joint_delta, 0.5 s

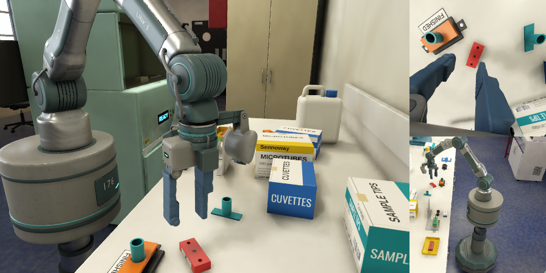R joints 33 38 93 0 49 17, 529 -317 107, -1 1 -100, 76 65 0, 45. Torso joints 254. Camera 626 -776 399, -17 94 -30, 98 18 -1

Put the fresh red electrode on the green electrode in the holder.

R499534507496455552500
